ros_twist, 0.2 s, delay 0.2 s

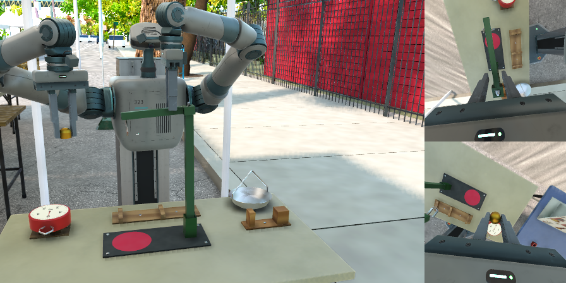R 571 -341 387, 0 0 -100, 20 -98 0, 31. L 539 -37 445, 0 0 -100, -99 12 0, 38. Base. Camera 1658 -341 641, -90 35 -26, 36 93 2

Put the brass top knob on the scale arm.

right_twist: {linear: {x: -0.058, y: 0.174, z: 0.145}, angular: {x: 0.01, y: 0.00, z: 0.64}}
right_gripper: {position: 0.000}
left_twist: {linear: {x: -0.025, y: 0.224, z: 0.003}, angular: {x: -0.02, y: 0.00, z: 0.17}}
left_gripper: {position: 0.038}
cmd_vel: {linear: {x: 0.000, y: 0.000}, angular: {z: 0.00}}
